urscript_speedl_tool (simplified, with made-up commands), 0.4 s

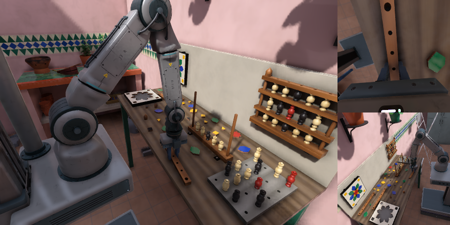R 23 549 597, -1 100 -1, 93 1 35, 25. Base. Camera 564, 0 48 88, 100 -1 0

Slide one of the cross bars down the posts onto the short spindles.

speedl(in_tool([-0.002, 0.035, -0.120, 0.00, 0.00, -0.02]), a=5)
rq_move(255)
set_base([0.000, 0.000, 0.000])
